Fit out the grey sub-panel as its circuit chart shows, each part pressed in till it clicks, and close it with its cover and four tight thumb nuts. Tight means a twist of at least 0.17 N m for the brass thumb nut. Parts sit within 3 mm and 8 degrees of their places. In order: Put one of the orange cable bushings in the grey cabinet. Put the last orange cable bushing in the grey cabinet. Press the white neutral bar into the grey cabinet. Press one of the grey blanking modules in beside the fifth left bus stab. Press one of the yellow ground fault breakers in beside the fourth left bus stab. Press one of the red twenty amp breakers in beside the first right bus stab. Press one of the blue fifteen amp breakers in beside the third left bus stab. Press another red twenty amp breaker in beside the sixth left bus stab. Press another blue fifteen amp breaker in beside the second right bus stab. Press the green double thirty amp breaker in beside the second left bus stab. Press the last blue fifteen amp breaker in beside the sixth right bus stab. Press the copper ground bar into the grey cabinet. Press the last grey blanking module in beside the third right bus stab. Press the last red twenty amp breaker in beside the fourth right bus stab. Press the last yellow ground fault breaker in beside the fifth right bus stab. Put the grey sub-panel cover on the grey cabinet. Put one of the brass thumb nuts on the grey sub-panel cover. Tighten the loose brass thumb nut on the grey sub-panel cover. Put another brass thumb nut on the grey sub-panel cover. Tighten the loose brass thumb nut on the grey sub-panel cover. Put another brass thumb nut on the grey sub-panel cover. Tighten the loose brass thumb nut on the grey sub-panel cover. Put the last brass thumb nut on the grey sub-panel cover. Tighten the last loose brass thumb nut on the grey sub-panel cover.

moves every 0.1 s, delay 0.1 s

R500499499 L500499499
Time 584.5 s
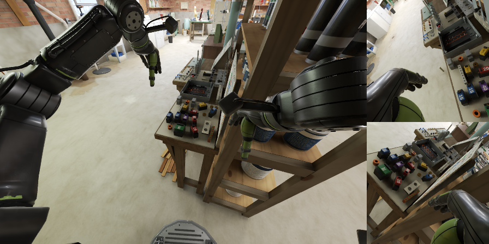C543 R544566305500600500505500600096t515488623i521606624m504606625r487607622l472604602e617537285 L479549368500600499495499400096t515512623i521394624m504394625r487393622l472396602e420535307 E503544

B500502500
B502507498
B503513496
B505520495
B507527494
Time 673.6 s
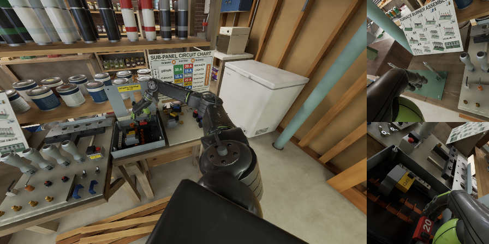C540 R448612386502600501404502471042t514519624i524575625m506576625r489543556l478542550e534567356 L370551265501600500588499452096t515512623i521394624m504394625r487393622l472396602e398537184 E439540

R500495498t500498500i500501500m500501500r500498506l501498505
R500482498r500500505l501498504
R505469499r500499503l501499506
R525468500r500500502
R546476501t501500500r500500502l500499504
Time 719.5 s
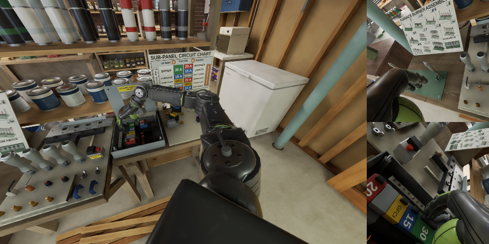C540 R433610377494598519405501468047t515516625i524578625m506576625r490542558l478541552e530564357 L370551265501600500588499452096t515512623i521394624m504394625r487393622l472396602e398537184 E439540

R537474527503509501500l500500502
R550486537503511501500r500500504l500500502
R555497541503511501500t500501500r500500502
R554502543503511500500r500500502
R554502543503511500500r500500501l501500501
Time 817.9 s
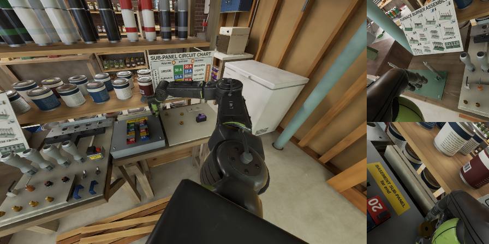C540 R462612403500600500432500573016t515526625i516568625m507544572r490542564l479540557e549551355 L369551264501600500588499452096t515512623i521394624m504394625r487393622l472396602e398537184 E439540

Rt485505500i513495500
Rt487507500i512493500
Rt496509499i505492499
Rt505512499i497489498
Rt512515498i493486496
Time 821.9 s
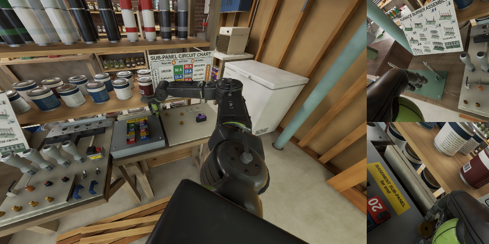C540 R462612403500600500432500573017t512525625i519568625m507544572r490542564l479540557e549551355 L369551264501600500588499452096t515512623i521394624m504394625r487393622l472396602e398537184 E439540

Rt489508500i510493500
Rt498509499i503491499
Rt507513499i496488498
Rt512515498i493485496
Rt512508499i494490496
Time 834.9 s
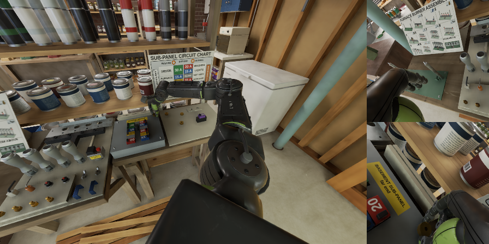C540 R462612403500600500432500573008t513530625i518563625m507544572r490542564l479540557e549551355 L369551264501600500588499452096t515512623i521394624m504394625r487393622l472396602e398537184 E439540

Rt501497500i498503500
Rt500494500i500506500
Rt498495500i501505500
Rt493498500i507502500
Rt487503500i512498500
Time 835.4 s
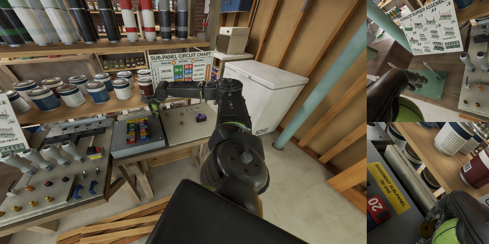C540 R462612403500600500432500573016t514525625i516569625m507544572r490542564l479540557e549551355 L369551264501600500588499452096t515512623i521394624m504394625r487393622l472396602e398537184 E439540

Rt486506500i514494500
Rt490508500i509493500
Rt499510499i501491499
Rt508513499i494487497
Rt512515498i492485496
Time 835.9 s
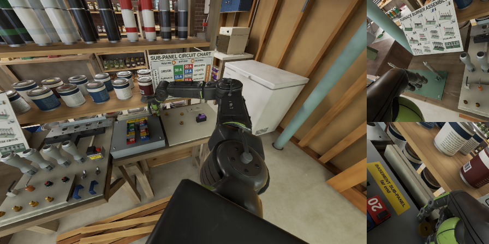C540 R462612403500600500432500573002t500535625i530559625m507544572r490542564l479540557e549551355 L369551265501600500588499452096t515512623i521394624m504394625r487393622l472396602e398537184 E439540

Rt513508499i494489496
hold
Rt513508498i494489495
Rt513510497
Ri494489495
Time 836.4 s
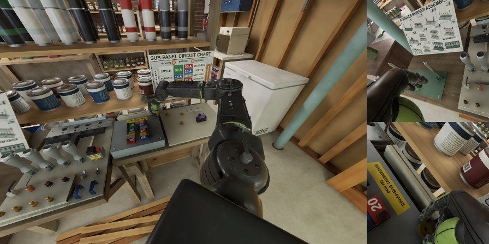C540 R462612403500600500432500573004t505534625i526561626m507544572r490542564l479540557e549551355 L369551265501600500588499452096t515512623i521394624m504394625r487393622l472396602e398537184 E439540

Rt512512496i494488495
Rt512513495
Rt511514495i496486495
hold
Rt502498500i497502500
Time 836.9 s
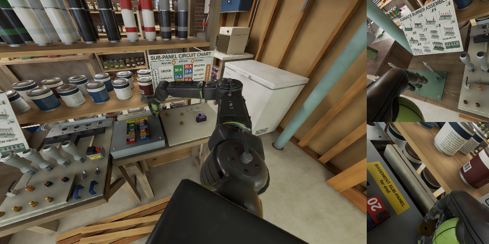C540 R462612403500600500432500573008t514530625i517563625m507544572r490542564l479540557e549551355 L369551264501600500588499452096t515512623i521394624m504394625r487393622l472396602e398537184 E439540

Rt501495500i499505500
Rt500494500i500505500
Rt495496500i504503500
Rt489501500i510499500
Rt486505500i514495500
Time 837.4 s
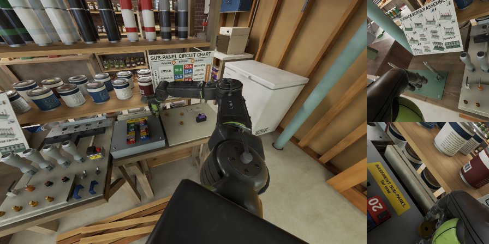C540 R462612403500600500432500573016t510525625i520568626m507544572r490542564l479540557e549551355 L369551265501600500588499452096t515512623i521394624m504394625r487393622l472396602e398537184 E439540

Rt488508500i512493500
Rt496509500i505492500
Rt505512499i497489498
Rt511515498i492485496
Rt513509499i493489496
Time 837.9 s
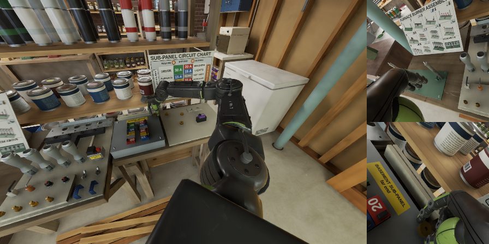C540 R462612403500600500432500573000t502536625i529558625m507544572r490542564l479540557e549551355 L369551265501600500588499452096t515512623i521394624m504394625r487393622l472396602e398537184 E439540

hold
Rt512508499i494490496
Rt512509497i494490495
Rt513510497i494489495
Rt513512496i495488495
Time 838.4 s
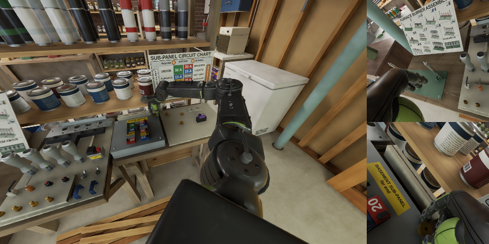C540 R462612403500600500432500573005t506533625i524561626m507544572r490542564l479540557e549551355 L369551265501600500588499452096t515512623i521394624m504394625r487393622l472396602e398537184 E439540

Rt512513496i495487495
Rt512514495i496487495
Ri497486495
Rt505499500i496501500
Rt503496500i498504500
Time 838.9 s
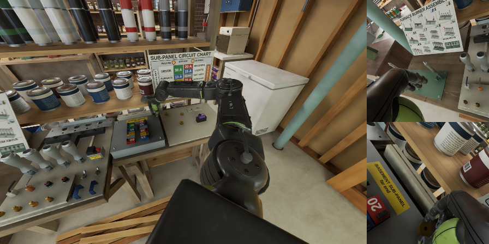C540 R462612403500600500432500573009t513530625i517564626m507544572r490542564l479540557e549551355 L369551264501600500588499452096t515512623i521394624m504394625r487393622l472396602e398537184 E439540

Rt502495500i499505500
Rt498496500i502503500
Rt492499500i508501500
Rt486504500i512497500
Rt486507500i513493500
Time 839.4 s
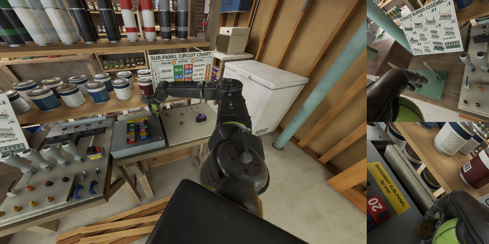C540 R462612403500600500432500573016t510525625i521568626m507544572r490542564l479540557e549551355 L369551265501600500588499452096t515512623i521394624m504394625r487393622l472396602e398537184 E439540

Rt492508500i508492500
Rt502511499i500490498
Rt510514498i494487496
Rt511514497i492486495
Rt512508499i494490497
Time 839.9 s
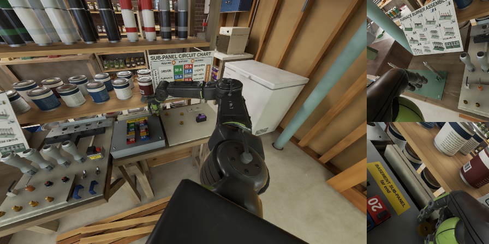C540 R462612403500600500432500573000t502537624i529558625m507544572r490542564l479540557e549551355 L369551265501600500588499452096t515512623i521394624m504394625r487393622l472396602e398537184 E439540

hold
Rt512508498i494490496
Rt512510497i494489495
Rt512511496i493489495
Rt512512496
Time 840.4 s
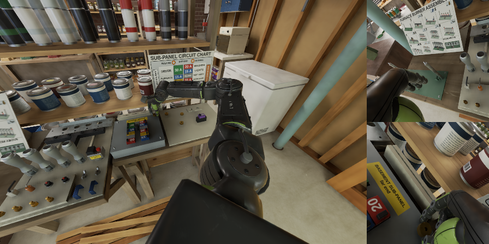C540 R462612403500600500432500573005t507532625i524561626m507544572r490542564l479540557e549551355 L369551265501600500588499452096t515512623i521394624m504394625r487393622l472396602e398537184 E439540

Rt511514495i495487495
Rt510515495
hold
Rt502497500i498503500
Rt501494500i499506500
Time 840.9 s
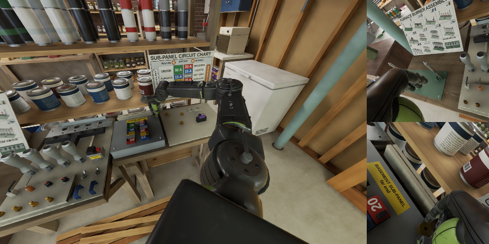C540 R462612403500600500432500573009t515530625i516563625m507544572r490542564l479540557e549551355 L369551264501600500588499452096t515512623i521394624m504394625r487393622l472396602e398537184 E439540

R500499498t500495500
Rt494497500i505503500
Rt488502500i511498500
Rt485506500i514494500
Rt488508500i510492500
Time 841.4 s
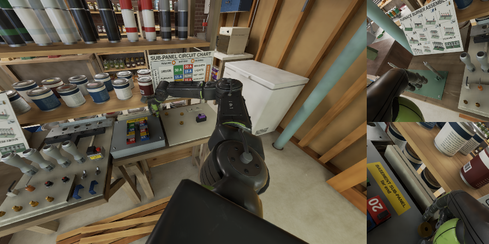C540 R462612403500600500432500573015t507526625i524568626m507544572r490542564l479540557e549551355 L369551265501600500588499452096t515512623i521394624m504394625r487393622l472396602e398537184 E439540

Rt497509499i503491499
Rt507513499i496488498
Rt512515498i493486496
Rt513509499i493489496
Rt513508499
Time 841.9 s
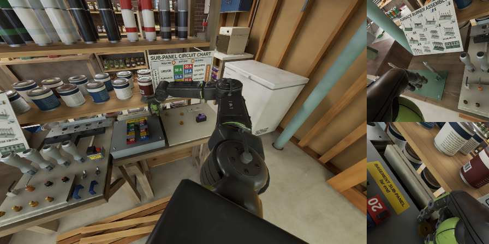C540 R462612403500600500432500573000t502536625i529558625m507544572r490542564l479540557e549551355 L369551265501600500588499452096t515512623i521394624m504394625r487393622l472396602e398537184 E439540

Rt513508498
Rt513509497i494489495
Rt513510497i493489495
Rt514511497
Rt514513496i495488495
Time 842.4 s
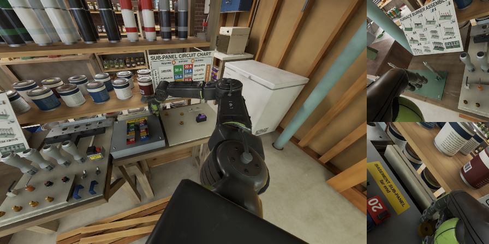C540 R462612403500600500432500573006t506532624i523562626m507544572r490542564l479540557e549551355 L369551265501600500588499452096t515512623i521394624m504394625r487393622l472396602e398537184 E439540

Ri496487495
Rt512515495
Rt505498500i497501500
Rt503495500i498504500
Rt501494500i499505500
